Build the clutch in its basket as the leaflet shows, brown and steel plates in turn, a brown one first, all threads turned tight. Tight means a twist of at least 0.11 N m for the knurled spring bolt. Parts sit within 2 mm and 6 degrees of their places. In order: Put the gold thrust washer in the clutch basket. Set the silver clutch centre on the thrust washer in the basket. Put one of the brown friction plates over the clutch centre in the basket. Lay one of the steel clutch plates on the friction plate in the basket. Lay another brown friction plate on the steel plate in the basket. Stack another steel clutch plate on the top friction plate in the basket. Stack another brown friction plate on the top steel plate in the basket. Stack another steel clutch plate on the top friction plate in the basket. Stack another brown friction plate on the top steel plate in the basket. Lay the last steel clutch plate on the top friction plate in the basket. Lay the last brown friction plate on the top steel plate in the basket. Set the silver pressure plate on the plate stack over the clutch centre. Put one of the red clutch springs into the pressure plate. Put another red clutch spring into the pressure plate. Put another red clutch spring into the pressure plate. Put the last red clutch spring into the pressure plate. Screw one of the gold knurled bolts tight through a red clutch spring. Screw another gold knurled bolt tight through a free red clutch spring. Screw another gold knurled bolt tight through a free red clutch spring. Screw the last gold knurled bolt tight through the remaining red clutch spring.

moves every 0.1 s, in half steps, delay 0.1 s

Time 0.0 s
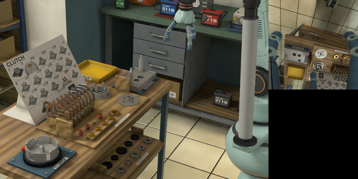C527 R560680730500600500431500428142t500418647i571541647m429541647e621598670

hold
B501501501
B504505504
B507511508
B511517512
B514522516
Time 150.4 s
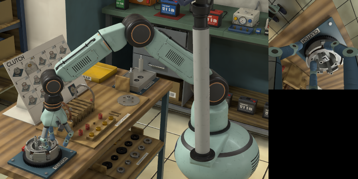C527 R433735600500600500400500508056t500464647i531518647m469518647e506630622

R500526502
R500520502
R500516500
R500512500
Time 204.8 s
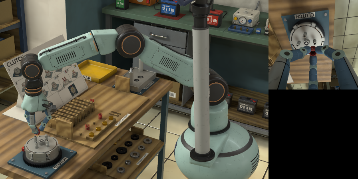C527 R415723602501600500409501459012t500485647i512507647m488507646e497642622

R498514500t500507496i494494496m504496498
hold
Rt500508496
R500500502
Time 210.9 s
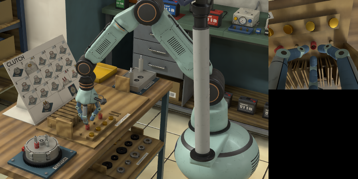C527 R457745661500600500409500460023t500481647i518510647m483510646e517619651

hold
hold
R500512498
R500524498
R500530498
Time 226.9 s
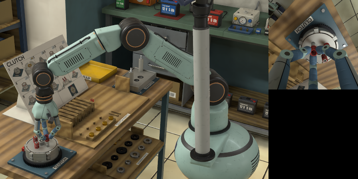C527 R424731605501600500401501511012t500486646i513508646m489506646e502634624

hold
hold
R500504502
R498502502
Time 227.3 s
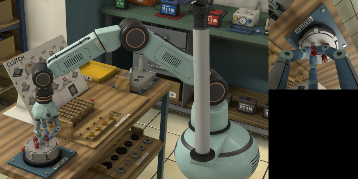C527 R424731605501600500401501511012t500486646i513508646m489506646e502634624

hold
R498504498
R500502496
R502502496
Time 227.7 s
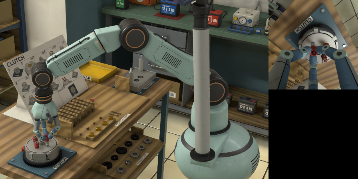C527 R424731605501600500401501511012t500486646i513508646m489506646e502635624

R504504498
R504504500
R504502502
R502502504
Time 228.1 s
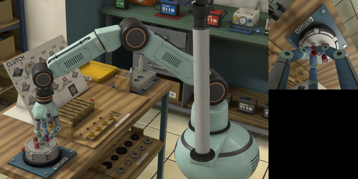C527 R425731605501600500401501511012t500486646i513507646m489506646e502634624

R500502504
R498502504t501510495m507495496
R496500502
R496500500
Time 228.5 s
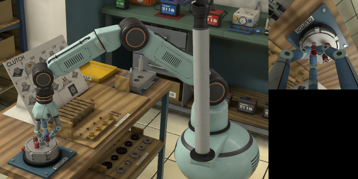C527 R424731606501600500401501511012t500486647i514507646m489506646e502634625

R498502498
R502504498
R502504498
hold
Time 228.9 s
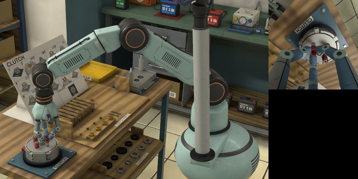C527 R425732606501600500401501511012t500486646i513507646m489506646e502634624

hold
hold
R500508500
R500518500
R500522500
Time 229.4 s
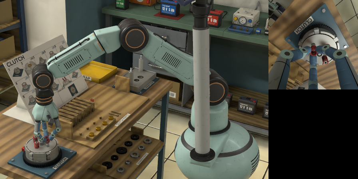C527 R425734605501600500401501511012t500486646i513507646m489506646e501635624

R500522500t501507497i492495496m505496498
Rt500502499i497498499m502499499
R500504500t500499500i501500500m499500500
Rt500497500i503501500m498502500
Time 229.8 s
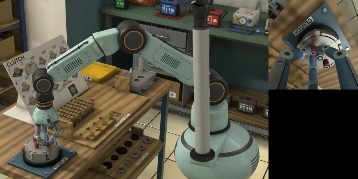C527 R425737605501600500401501511014t500485647i514508647m488507646e501636624

Rt500496500i504502500m497502500
hold
Ri501500500m497501500
Rt500499500m498501500
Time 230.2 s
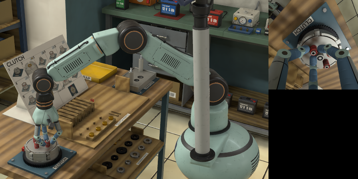C527 R425737605501600500401501511022t500481647i517509646m484509646e501636624

Ri499500500
Rm499501500
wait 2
R500488502
R502474506
R508466527500506500500
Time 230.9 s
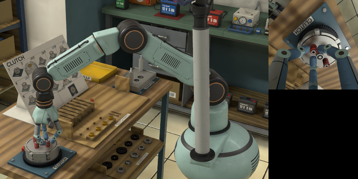C527 R425734606501600500401501511022t500481647i517510646m483510646e502635625

R515466549500512500500
R521470574500514500500
R526476588500514500500
R530484596500514500500
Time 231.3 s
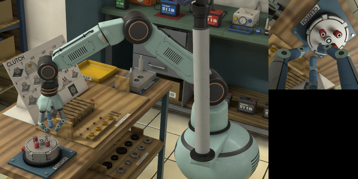C527 R429728620500600500402500520022t500481647i517510646m483510646e507627632

R529492600500512500500
R529498600500510500500
R529502598502510498500
R529504600502510498500
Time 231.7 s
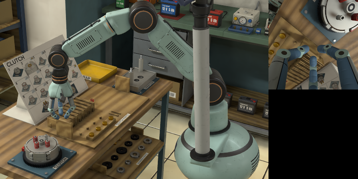C527 R435727643500600500404500529022t500481647i517510646m483510646e512622642

R527504598500510500500
R529506600500510500500
R529508600502510500500
R529510600502510498500
